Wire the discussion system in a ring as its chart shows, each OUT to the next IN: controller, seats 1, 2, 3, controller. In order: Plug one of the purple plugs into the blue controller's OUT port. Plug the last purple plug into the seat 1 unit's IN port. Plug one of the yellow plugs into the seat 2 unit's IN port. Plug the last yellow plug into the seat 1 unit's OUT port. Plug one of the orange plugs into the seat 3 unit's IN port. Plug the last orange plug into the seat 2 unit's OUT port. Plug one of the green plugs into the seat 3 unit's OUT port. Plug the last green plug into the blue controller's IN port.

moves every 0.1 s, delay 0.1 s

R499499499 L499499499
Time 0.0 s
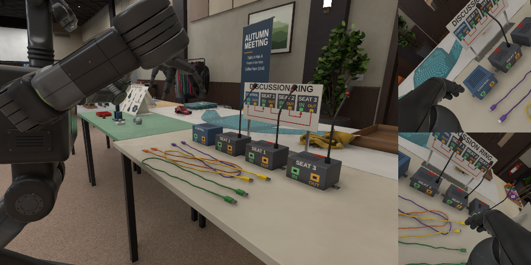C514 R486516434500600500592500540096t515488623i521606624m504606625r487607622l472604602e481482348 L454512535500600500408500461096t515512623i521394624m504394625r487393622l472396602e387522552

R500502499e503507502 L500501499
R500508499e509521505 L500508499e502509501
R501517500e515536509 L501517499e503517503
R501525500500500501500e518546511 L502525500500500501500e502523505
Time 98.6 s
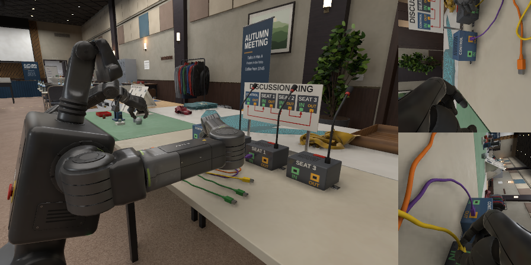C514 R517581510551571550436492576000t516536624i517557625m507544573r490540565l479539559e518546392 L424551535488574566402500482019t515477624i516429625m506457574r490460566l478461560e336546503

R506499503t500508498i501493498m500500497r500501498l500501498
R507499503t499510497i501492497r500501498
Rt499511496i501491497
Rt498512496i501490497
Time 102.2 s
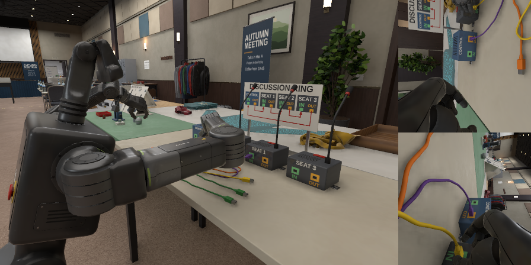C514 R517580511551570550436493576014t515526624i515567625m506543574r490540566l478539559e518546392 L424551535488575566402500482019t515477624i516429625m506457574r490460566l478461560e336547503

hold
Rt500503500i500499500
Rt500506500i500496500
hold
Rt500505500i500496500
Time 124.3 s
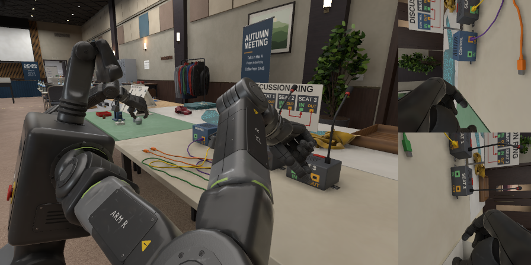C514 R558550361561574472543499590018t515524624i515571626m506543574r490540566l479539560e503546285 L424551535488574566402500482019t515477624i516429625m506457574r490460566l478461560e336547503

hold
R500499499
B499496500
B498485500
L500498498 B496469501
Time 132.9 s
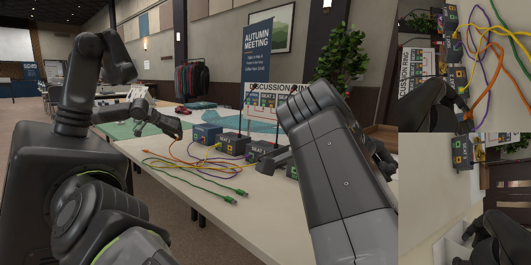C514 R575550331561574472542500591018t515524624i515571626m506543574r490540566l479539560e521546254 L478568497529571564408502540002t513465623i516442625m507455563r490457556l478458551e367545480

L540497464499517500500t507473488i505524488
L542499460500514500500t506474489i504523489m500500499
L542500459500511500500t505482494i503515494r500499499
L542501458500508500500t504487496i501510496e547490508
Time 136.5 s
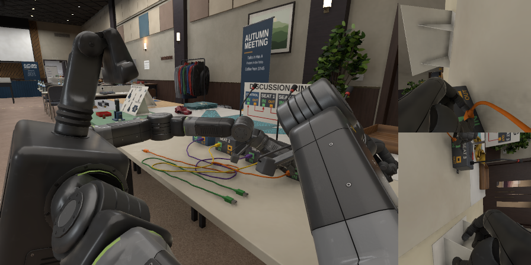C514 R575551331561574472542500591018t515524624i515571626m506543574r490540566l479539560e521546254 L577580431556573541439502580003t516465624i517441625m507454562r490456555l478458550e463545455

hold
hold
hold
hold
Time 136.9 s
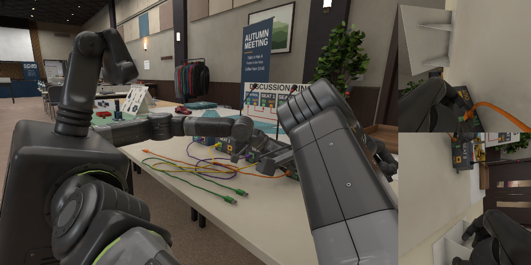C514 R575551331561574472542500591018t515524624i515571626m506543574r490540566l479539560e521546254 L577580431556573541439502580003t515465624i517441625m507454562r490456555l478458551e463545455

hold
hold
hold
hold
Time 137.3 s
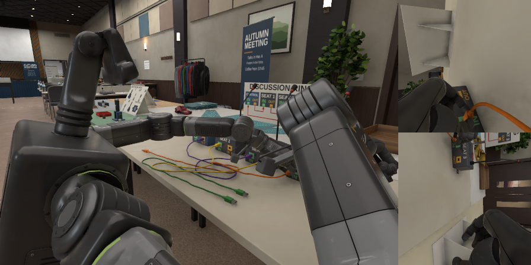C514 R575551331561574472542500591018t515524624i515571626m506543574r490540566l479539560e521546254 L577580431556573541439502580003t515465624i517441625m507454562r490456555l477458551e463545455

hold
hold
hold
hold
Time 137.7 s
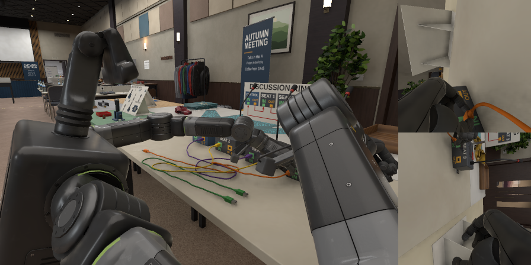C514 R575551331561574472542500591018t515524624i515571626m506543574r490540566l479539560e521546254 L577580431556573541439502580003t515465624i517441625m507454562r490456555l477458551e463545455

hold
hold
hold
L498498500498500500500
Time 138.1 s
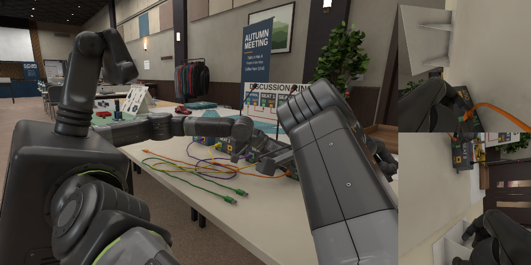C514 R575551331561574472542500591018t515524624i515571626m506543574r490540566l479539560e521546254 L577580431556573541439502580003t515465624i517441625m507454562r490456555l477458551e463545455

L498497500496500499500
L499497501495500499500
L499498501495500499500
L501499500
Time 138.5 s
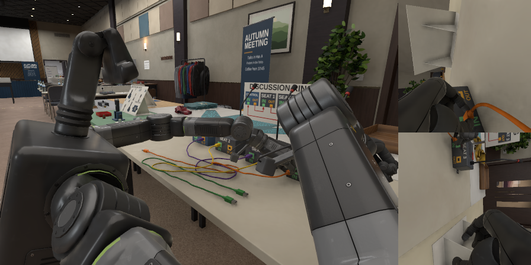C514 R575550331561574472542500591018t515524624i515571626m506543574r490540566l479539560e521546254 L577580431556574537439507579003t515465624i517441625m507454562r490456555l477458551e463547456

L502499500
L503499501
L503499503
L503499504
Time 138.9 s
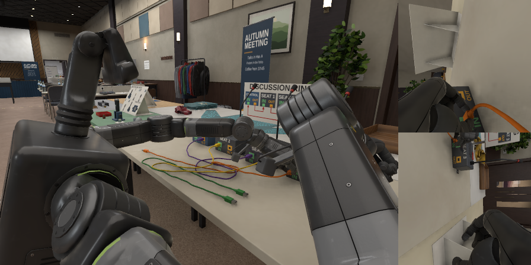C514 R575551331561574472542500591018t515524624i515571626m506543574r490540566l479539560e521546254 L579580431556575536439508579003t515465624i517441625m507454562r490456555l477458551e463547455

L503498503
Lt501486496i501514495m500501501r500501500l501500500
L501499502t502483494i502517493
Lt502480493i503520492
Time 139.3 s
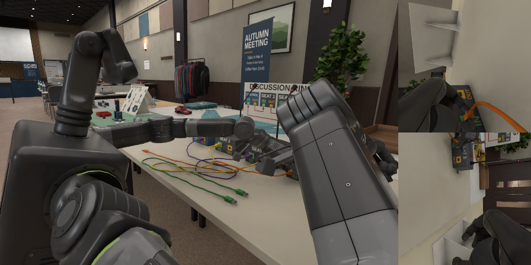C514 R575550331561574472542500591018t515524624i515571626m506543574r490540566l479539560e521546254 L579580432556575536439508579003t515466624i516441625m507455562r490457555l478458551e464548454

Lt502477491i504522490
Lt503474489i505525489
Lt503472487i504527486
hold
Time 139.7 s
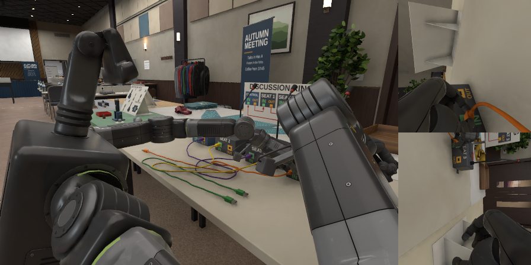C514 R575551331561574472542500591018t515524624i515571626m506543574r490540566l479539560e521546254 L580580432556575536439508579002t515465624i516442625m507455563r490457556l478458551e464548454

Li505527487
Lt504470486i506529485
L501499502t504467484i506532483
L502499503i506532482
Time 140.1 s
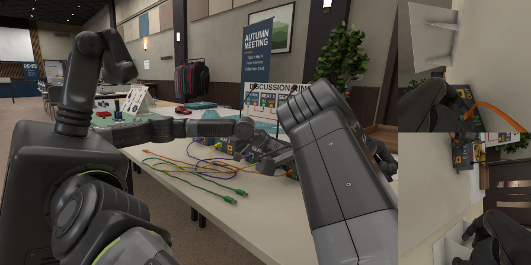C514 R575550331561574472542500591018t515524624i515571626m506543574r490540566l479539560e521546254 L580580432556575536440508579002t515465624i516442625m507455563r490457556l478458551e464548454

L504499505t504467483
L505499506500501500500
L507499508
L507500509
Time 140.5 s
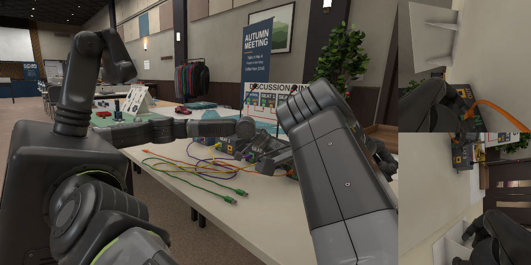C514 R575550331561574472542500591018t515524624i515571626m506543574r490540566l479539560e521546254 L581580432556575535440508580001t517465623i517442625m507455563r490457556l478458551e466549452

L507500508500499499500
hold
L502500505
L499500503
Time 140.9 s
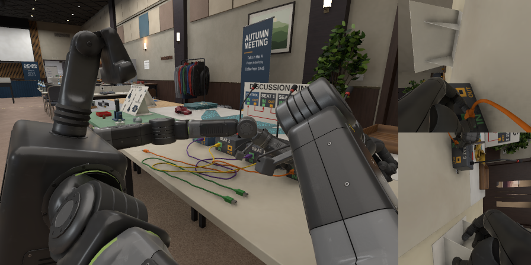C514 R575550331561574472542500591018t515524624i515571626m506543574r490540566l479539560e521545254 L582580433556575535440508580002t518465623i517442624m507455563r490457556l478458551e466549451

L499500502
hold
hold
L498499501e500496501
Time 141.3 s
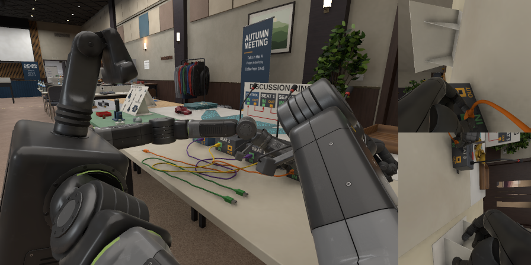C514 R575551331561574472542500591018t515524624i515571626m506543574r490540566l479539560e521546254 L581580433556575535440508580002t517465623i517442624m507455563r490457556l478458551e466549452

L496499500
L496499499t504466483
Lt503474489i504525488
Lt501491497i501509497
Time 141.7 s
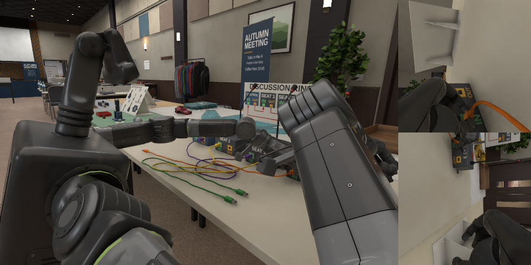C514 R575551331561574472542500591018t515524624i515571626m506543574r490540566l479539560e521546254 L581580433556575535440508579002t515465623i516442625m507455563r490457556l478458551e465548453

Lt501501500i500499500
Lt501501500i500499500
Lt501502500i500499500
Lt500502500i500499500
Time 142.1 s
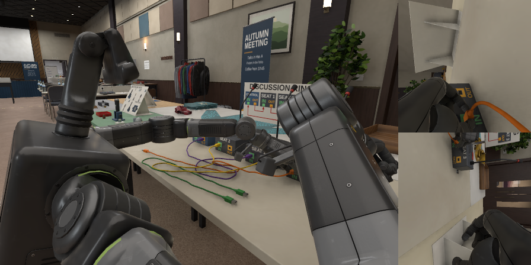C514 R575550331561574472542500591018t515524624i515571626m506543574r490540566l479539560e521546254 L581580432556575535440508579006t516468624i516439625m507455563r490457556l478458551e465548454

Lt500506500i500495500m500500502r500501502l500501501
Lt500509500i500490500
Li499492500m500501507r500502506l501502505
Lm500500506r500501504l501501504
L498497500t499501501m500500506
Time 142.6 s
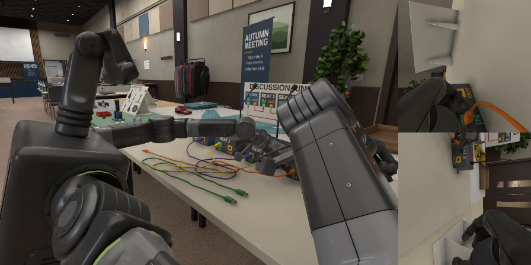C514 R575550331561574472542500591018t515524624i515571626m506543574r490540566l479539560e521546254 L581580432556575535440508579017t516475624i516431625m507456566r490458558l478460552e465548453

L495487498500499500500m500500505r500502503l500501505
L491476494500497500500r500502503
L485472489500491500500r500501503
L479477485500485500500r500500502
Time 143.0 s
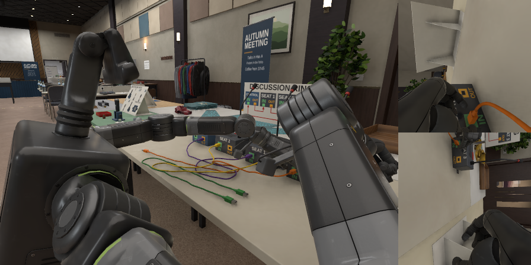C514 R575551331561574472542500591018t515524624i515571626m506543574r490540566l479539560e521546254 L579575431555575537438508578019t515476625i515430625m507456573r490461564l478461559e463543455

L472484489501481500500
L467488498501479500500r500499501e488473508
L459492512500478500500r500499501e482480515
L452495523500479500500e476485521
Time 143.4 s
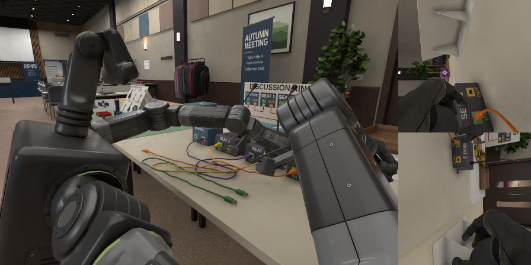C514 R575551331561574472542500591018t515524624i515571626m506543574r490540566l479539560e521546254 L570570428547574548423507564019t515476625i515430625m507456573r490461565l478461560e460535457

L448497530500480500500e471490525
L447499533500481501500e470492524
L447500533500481501500e470493522
L448500534500481501500e470494520
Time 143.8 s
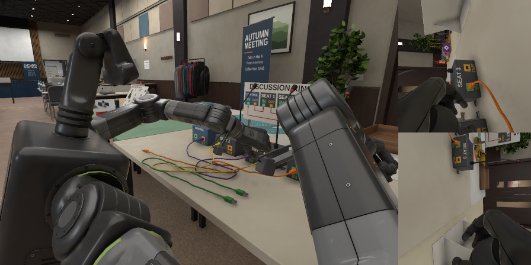C514 R575550331561574472542500591018t515524624i515571626m506543574r490540566l479539560e521546254 L549569440531574560408507539019t515476625i515430625m507456573r490460566l478461560e446529468

L447500534501481501500e470494518
L448500534501481501500e470497517
L447501534501481501500e469497516
L447500535500481501500e470497513
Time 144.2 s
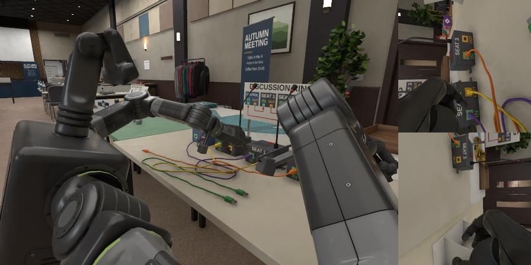C514 R575550331561574472542500591018t515524624i515571626m506543574r490540566l479539560e521546254 L529569453516573566402507516019t515476625i515430625m507456573r490460566l478461560e434528475

L447500535500481501500e468498513
L448500535500481501500e467498512
L447501535501481501500
L448501535501481502500
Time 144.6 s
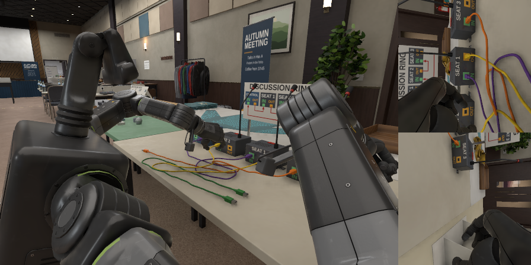C514 R575551331561574472542500591018t515524624i515571626m506543574r490540566l479539560e521546254 L509569466500573568401507493019t515476625i515430625m507456573r490460566l478461560e421527480

L447501535500480502500
L448500535500481501500
L447500536500481501500e463505506
L447500536501481501500e461504505
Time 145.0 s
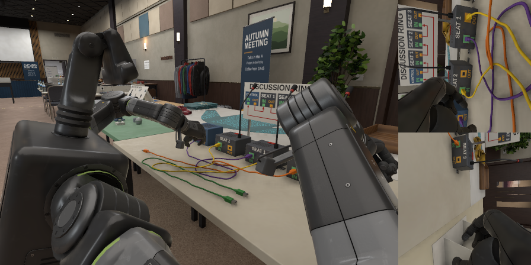C514 R575551331561574472542500591018t515524624i515571626m506543574r490540566l479539560e521546254 L490569479483572567405507469019t515476625i515430625m507456573r490460566l478461560e407529484

L448501535501481501500e462505503
L448500535501481501500e462508502
L447500535500481501500e462510500
L447502535500482501500e460512499
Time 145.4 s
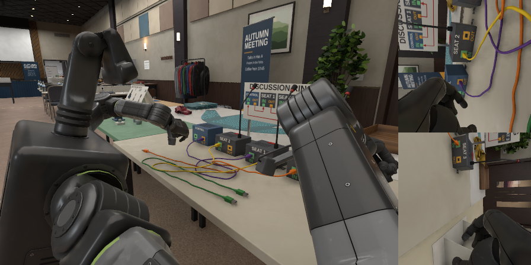C514 R575550331561574472542500591018t515524624i515571626m506543574r490540566l479539560e521546254 L472570490469572562414507449019t515476625i515430625m507456573r490460566l478461560e396531484

L448505535501484500500e458514496
L448508534501487500500
L450512530501490500500
L455515526500494501500
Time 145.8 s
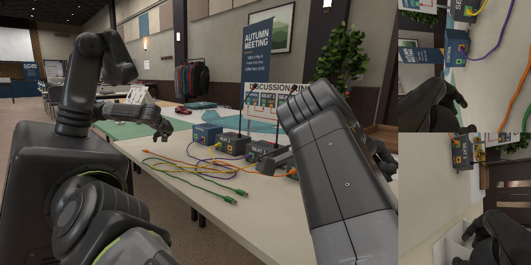C514 R575550331561574472542500591018t515524624i515571626m506543574r490540566l479539560e521546254 L450572505455571554428507431019t515476625i515430625m507456573r490460566l478461560e375538482

L465514519
L475511514500499500500
L487507506
hold
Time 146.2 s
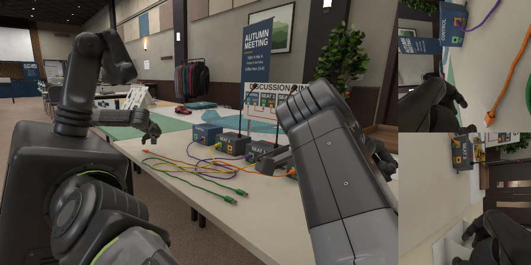C514 R575550331561574472542500591018t515524624i515571626m506543574r490540566l479539560e521546254 L437577512453571552431506428019t515476625i515430625m507456573r490460566l478461560e364544478

hold
hold
L499498500
L498503499501499500500
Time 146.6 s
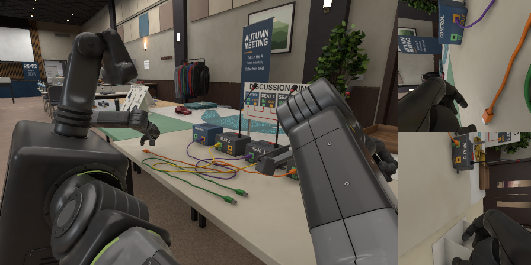C514 R575550331561574472542500591018t515524624i515571626m506543574r490540566l479539560e521546254 L437578512453571552431506428019t515476625i515430625m507456573r490460566l478461560e364544478

L498511499
L499518498501499501500
L499520498501499501500
L499518498
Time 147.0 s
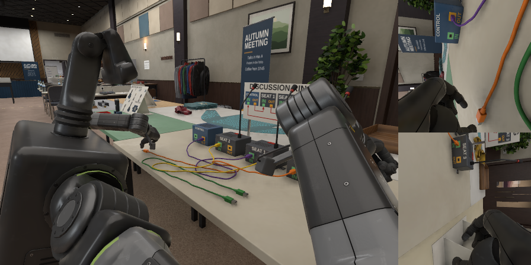C514 R575550331561574472542500591018t515524624i515571626m506543574r490540566l479539560e521546254 L436582512452570552431507428019t515476625i515430625m507456573r490460566l478461560e364545479

L498515499
L499511499
L499505500
hold
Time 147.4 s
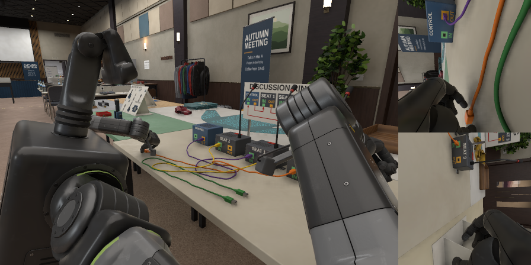C514 R575550331561574472542500591018t515524624i515571626m506543574r490540566l479539560e521546254 L436588511451570553432507427018t513476624i515430625m507456573r490460566l478461560e365546479

Lt503501500
Lt502494500i500504500
hold
hold
Lt502494500i500504500
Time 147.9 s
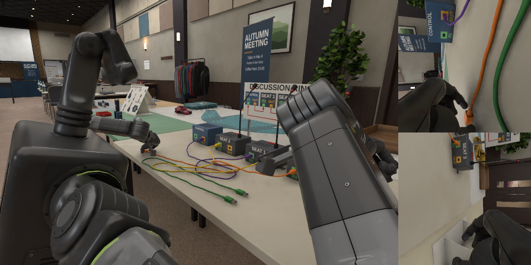C514 R575550331561574472542500591018t515524624i515571626m506543574r490540566l479539560e521546254 L436588511451570552432507427014t513473625i515433625m507456573r490460566l478461560e365546479

Lt502495500i500504500m499500501
Lt502495500i500504500
Lt502494500i500504500
Lt502494500i500504500
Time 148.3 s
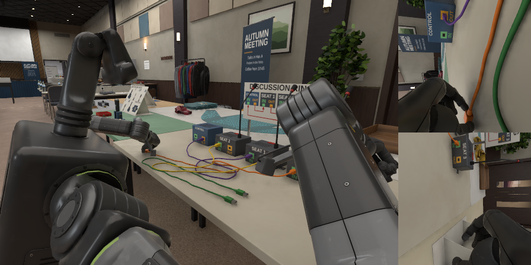C514 R575550331561574472542500591018t515524624i515571626m506543574r490540566l479539560e521546254 L436588511451570552432507427008t513469625i516436625m506456574r490460566l478461560e365546479

Lt502494499i500504500
Lt502498499i500501500
Lt503491497i501507498m500500499r500500499l501499499
Lt503484495i502514495m500500497r500500497l501499497
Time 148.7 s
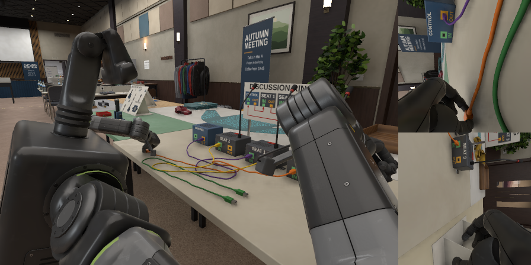C514 R575550331561574472542500591018t515524624i515571626m506543574r490540566l479539560e521546254 L436588511451570552432507427004t513466625i515439626m506456574r490460566l478461560e365546479

hold
Lt502491497i501508497m500500497r500500497
L499495499m500500497r500500497l500500498
L499486499m500500497l500500498
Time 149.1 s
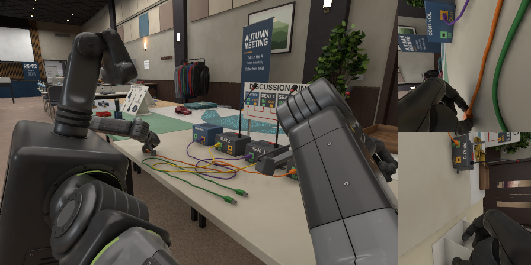C514 R575550331561574472542500591018t515524624i515571626m506543574r490540566l479539560e521546254 L436588512451570552432507427002t513465624i516440625m506456572r490460563l479460557e365546479

L499477499m500500497r500500497l500500498
L500472500t502491498m500500497r500500497l501499498
L500476500
L499486500m500500497r500499498l500499498
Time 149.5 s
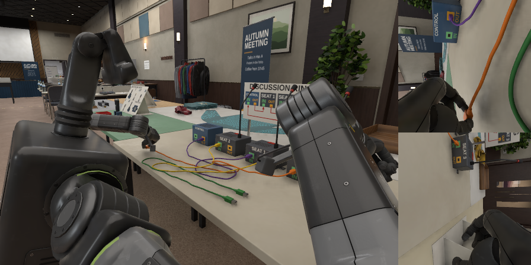C514 R575550331561574472542500591018t515524624i515571626m506543574r490540566l479539560e521546254 L436582511451570553432507427003t513465624i516440625m506456568r490460559l479460554e365545479

hold
Lm500500497r499499498l500500498
L500499499
Lm500499498r499499499l500499499
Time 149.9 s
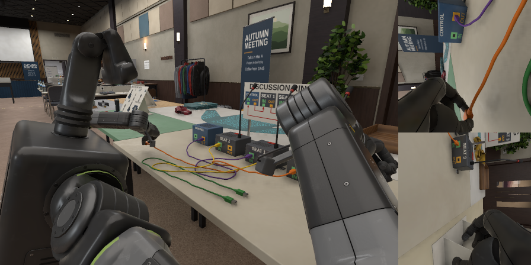C514 R575550331561574472542500591018t515524624i515571626m506543574r490540566l479539560e521546254 L436578512451570552432507427003t514465624i516440625m506456565r490459557l479459552e365545479

hold
L501499499500501500500t502488496i502511497r500498499
L505497499500506500500t501486495i502513496
L511496499500511500500
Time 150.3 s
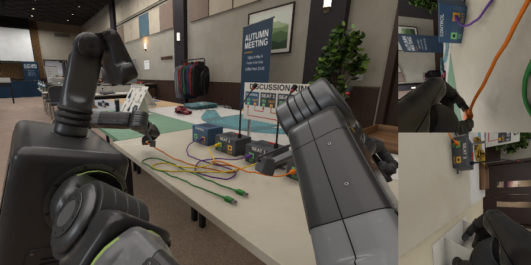C514 R575550331561574472542500591018t515524624i515571626m506543574r490540566l479539560e521546254 L436578511451570553432507427003t514465624i516440625m506455563r490458556l478458551e365545479

L515495498500515500500
L518494498500517500500t502487496
L518494498500518500500
L518494498500518500500
